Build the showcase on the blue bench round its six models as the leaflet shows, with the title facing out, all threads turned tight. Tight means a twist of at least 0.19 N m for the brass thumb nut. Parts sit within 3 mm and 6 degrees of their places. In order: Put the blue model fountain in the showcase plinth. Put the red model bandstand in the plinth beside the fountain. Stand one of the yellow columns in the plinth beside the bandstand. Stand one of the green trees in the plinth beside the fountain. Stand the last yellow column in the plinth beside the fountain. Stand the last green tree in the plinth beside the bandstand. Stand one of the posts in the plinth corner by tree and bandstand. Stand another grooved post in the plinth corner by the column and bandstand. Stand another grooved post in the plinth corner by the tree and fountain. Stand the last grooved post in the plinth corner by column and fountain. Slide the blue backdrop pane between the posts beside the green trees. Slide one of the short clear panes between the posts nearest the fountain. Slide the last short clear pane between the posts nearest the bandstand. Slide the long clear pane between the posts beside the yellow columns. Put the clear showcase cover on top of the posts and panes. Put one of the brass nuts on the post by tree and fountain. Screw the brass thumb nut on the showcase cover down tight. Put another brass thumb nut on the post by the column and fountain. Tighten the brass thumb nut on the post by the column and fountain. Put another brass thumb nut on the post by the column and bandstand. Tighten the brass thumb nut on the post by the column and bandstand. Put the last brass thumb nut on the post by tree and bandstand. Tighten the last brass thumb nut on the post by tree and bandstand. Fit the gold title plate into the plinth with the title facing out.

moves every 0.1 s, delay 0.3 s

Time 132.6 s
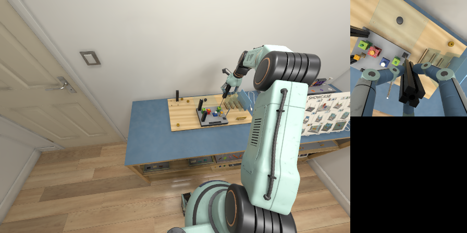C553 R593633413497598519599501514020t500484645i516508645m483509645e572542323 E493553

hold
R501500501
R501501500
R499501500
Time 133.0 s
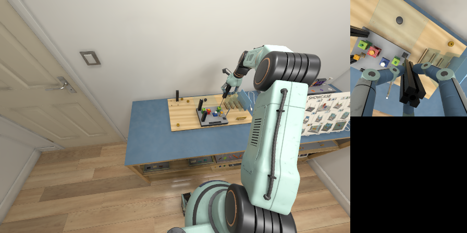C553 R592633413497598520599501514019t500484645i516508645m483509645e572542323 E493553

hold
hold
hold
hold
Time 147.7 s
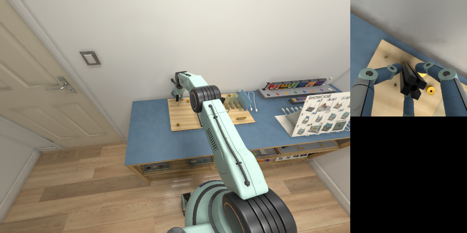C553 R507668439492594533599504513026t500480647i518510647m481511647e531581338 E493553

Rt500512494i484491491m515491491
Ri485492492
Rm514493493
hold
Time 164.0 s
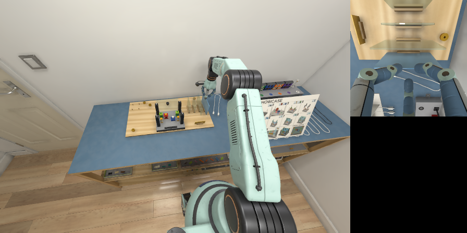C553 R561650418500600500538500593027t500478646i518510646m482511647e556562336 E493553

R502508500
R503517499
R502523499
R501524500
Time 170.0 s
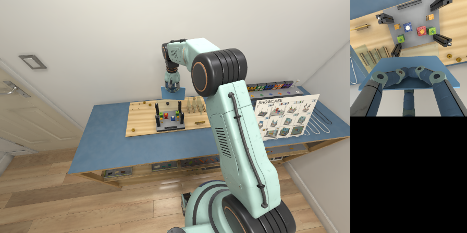C553 R493622400501600506415498552000t500493646i506503644m492506646e525539318 E493553

hold
hold
hold
hold
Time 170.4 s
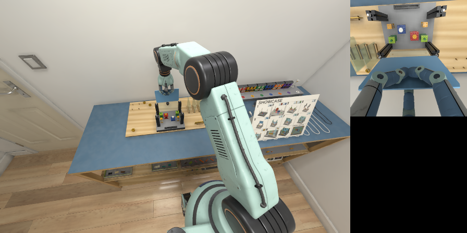C553 R488625398501600506409498542000t500493646i506502644m492505646e522541318 E493553

hold
R501502501
R501504502
R501505502
R501505501
R501504500
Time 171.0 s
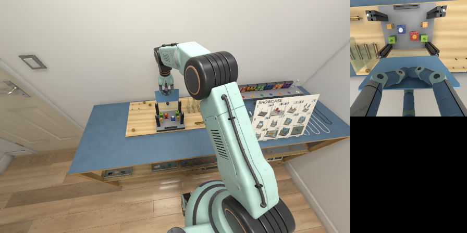C553 R488625398500600506410498543000t500493646i506502644m492505646e522541318 E493553

R500504500
R500505500
R500505500
R500504500
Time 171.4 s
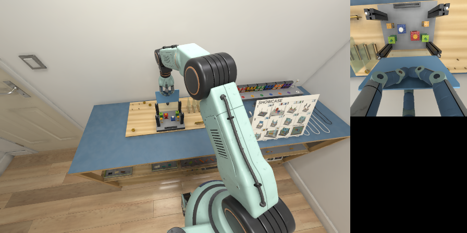C553 R489628399500600506410498543000t500493646i506502644m492505646e522542319 E493553

R500504500
R500505500
R500505500
R500504500
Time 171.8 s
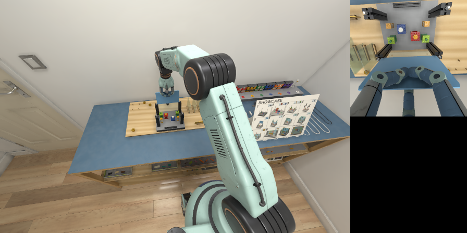C553 R489630399500600506410498543000t500493646i506502644m492505646e522542319 E493553

R500502500
hold
hold
R500509500
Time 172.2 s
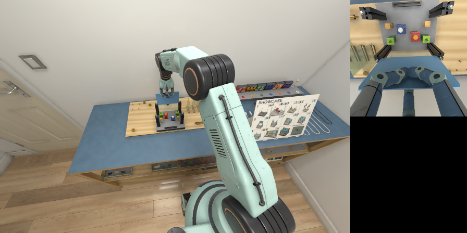C553 R489632399500600506410498543000t500493646i506502644m492505646e522543320 E493553

R500518499
R500525500
R500529500
R500532500
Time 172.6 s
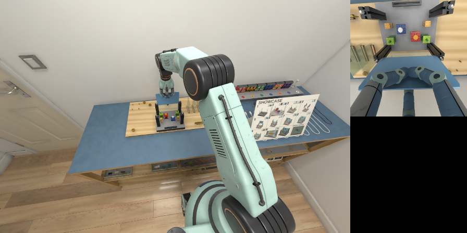C553 R489634399501600506410498543000t500493646i506502644m492505646e522544320 E493553

R500530500
R500528499
R500522500
R500516500
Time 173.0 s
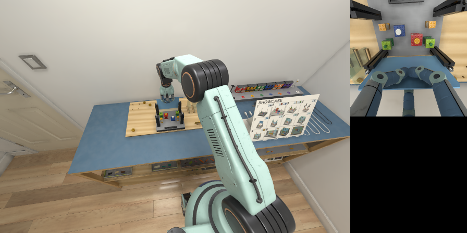C553 R489647399501600506410498543000t500493646i506502644m492505646e520550323 E493553

R500511500
hold
hold
R500500500
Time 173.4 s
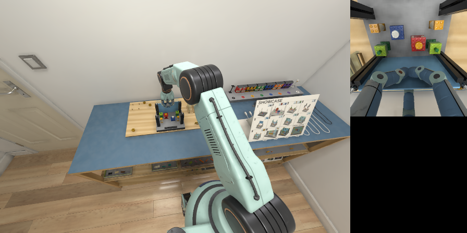C553 R489656399501600506410498543000t500493646i506502644m492505646e520553325 E493553

hold
Rt500510494i487494492m515488489
Rt500503498i496498498m505496497
Rt500499500i501501500m499501500
Rt500497500i503502500m497502500
Rt500496500i504503500m496503500
Rt500492500i506504501m494503499
Rt500492501i506504502
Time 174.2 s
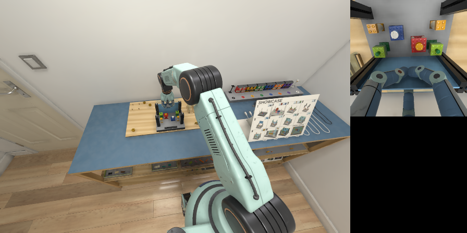C553 R489657399500600506410498543003t500491646i507503645m490506647e520554325 E493553

Ri505504501m497501500
Rt500498500i503503501
hold
hold
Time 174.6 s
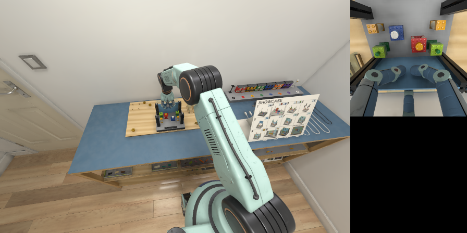C553 R489657399500600506410498543017t500483647i513507646m485509646e520554325 E493553

hold
R500488500t500497500i503502500m498501500
R501474500500499500500
R504462501500495500500t500497500
R509459503499490499500m499501500
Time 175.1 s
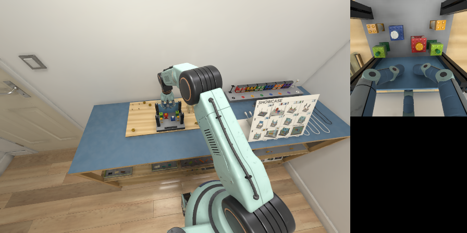C553 R489657399501600506410498543020t500482646i515509646m484509646e520553325 E493553

R518470507499480499500
R526486510498470498500
R530496512498466498500
R530499512498466499500
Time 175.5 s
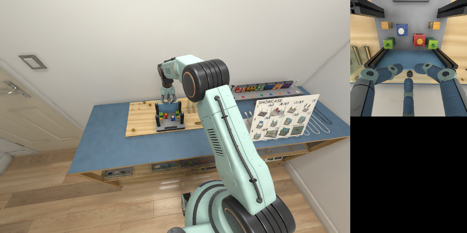C553 R491641400500600506405498532026t500479646i518511646m482510646e523546322 E493553

R531500510498466499500
R530500511499466499500
R530501511499466499500
R530502511499465499500
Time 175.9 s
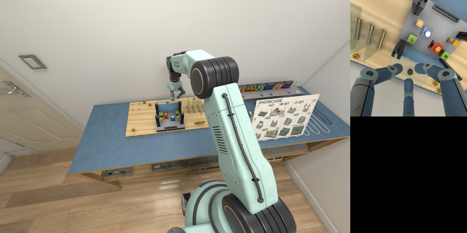C553 R505639404500600503402501482026t500479646i518511646m482511646e530547325 E493553

R530505511499465499500
R530508511499466499500
R526514510499469500500
R522520508499473500500
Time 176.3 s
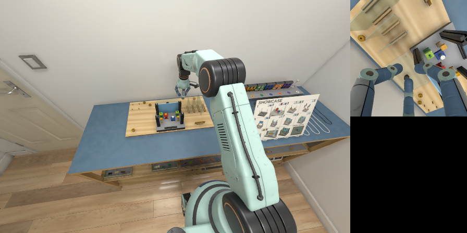C553 R518639409500600502424501435026t500479646i518511646m482511646e536550328 E493553

R515522505499483500500
R507520502500492500500
R502512501
hold
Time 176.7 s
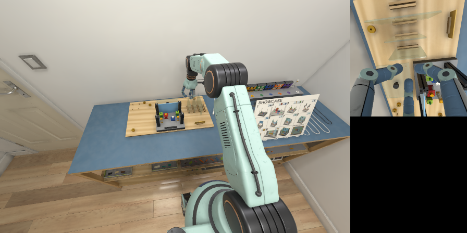C553 R528646413500600500458500409026t500479646i518511646m482511646e540556332 E493553

R500500500
hold
R500501500
R499506500
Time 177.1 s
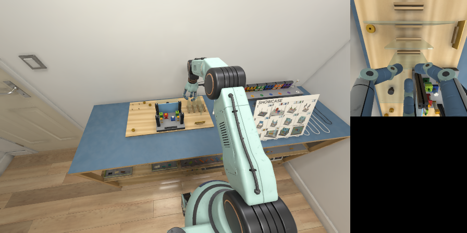C553 R530650414500600500462500408026t500479646i518511646m482511646e541557333 E493553

R498513500
R498518500
R500520500500499500500
R500516500
R500512500
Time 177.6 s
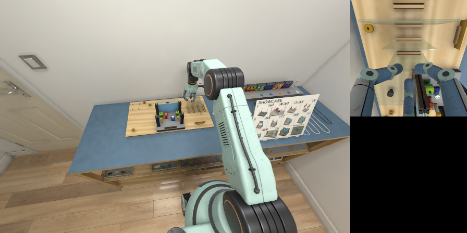C553 R529655414500600500462500408026t500479646i518511646m482511646e540560334 E493553

R500506500
R500502500
hold
hold
